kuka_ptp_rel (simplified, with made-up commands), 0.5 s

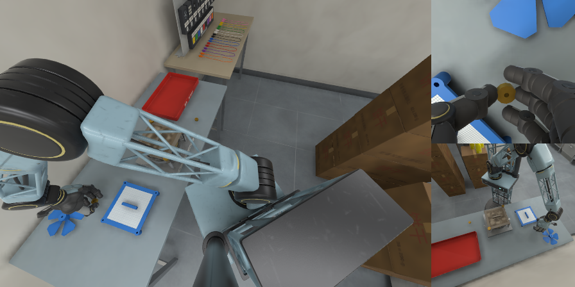R joints -61 44 10 93 -14 43 69, 344 669 58, 5 0 -100, 98 17 5, 19, tips 0 -18 175, 30 9 175, 0 24 179, -30 10 175. Torso joints 492. Camera 0 175 805, 44 -21 -87, -43 -90 0

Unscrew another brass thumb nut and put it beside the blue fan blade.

PTP_REL {A1 -0.99, A2 2.25, A3 -1.35, A4 -0.08, A5 0.29, A6 -2.25, A7 2.63}
GRIP(4.7)
SET_thumb({thumb_x 0.0, thumb_y 1.0, thumb_z 0.5})
SET_middle({middle_x 0.0, middle_y 1.0, middle_z 1.0})
